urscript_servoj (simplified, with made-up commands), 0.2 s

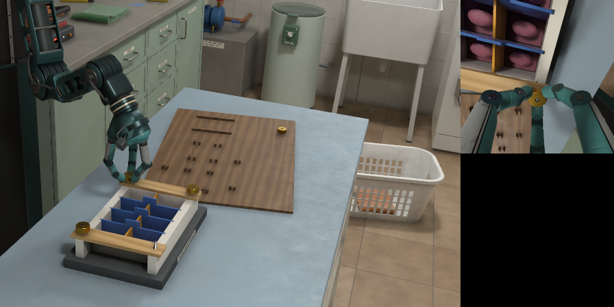R joints 9 11 108 10 -80 167, 493 -50 88, 0 0 -100, -100 -10 0, 19, tips 0 -16 151, 14 8 152, -18 10 152. Torso joints 776. Base. Camera 1449 -982 800, -53 73 -44, 79 61 8
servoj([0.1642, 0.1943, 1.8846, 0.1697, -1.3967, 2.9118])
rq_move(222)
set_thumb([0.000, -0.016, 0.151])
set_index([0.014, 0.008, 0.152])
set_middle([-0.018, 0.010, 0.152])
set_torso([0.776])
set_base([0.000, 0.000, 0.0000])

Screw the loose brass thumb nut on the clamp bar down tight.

servoj([0.1588, 0.1912, 1.8883, 0.1603, -1.3957, 2.9239])
rq_move(244)
set_thumb([0.000, -0.017, 0.151])
